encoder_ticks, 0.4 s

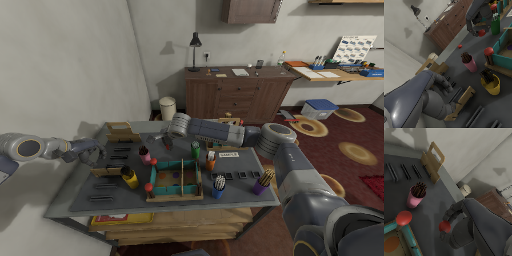R joints 16 78 -87 81 51 -64 48, 568 29 136, 0 0 -100, 92 39 0, 23, tips 15 27 124, 24 64 126, 6 65 125, -10 41 57, -22 41 52. L joints 76 81 -85 98 85 -59 -5, 499 311 176, 0 0 -100, -90 44 0, 22, tips 15 -28 124, 24 -66 126, 6 -65 125, -10 -41 66, -21 -39 59. Torso joints 599. Base. Camera 117 -11 647, 73 -12 -67, -16 -99 0
2230,2932,1059,2974,2623,1316,2591,23,15,27,124,24,64,126,6,65,125,-10,41,57,-22,41,52,2914,2969,1080,3168,3017,1373,1987,22,15,-28,124,24,-66,126,6,-65,125,-10,-41,66,-21,-39,59,599,0,0,2048

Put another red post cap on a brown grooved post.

2425,2925,1029,3179,2629,1296,2588,8,17,45,119,22,55,122,6,57,123,-10,42,56,-21,41,52,2906,2930,997,3146,2836,1451,2203,22,15,-28,124,24,-66,126,6,-65,125,-10,-40,66,-21,-40,59,599,0,0,2048
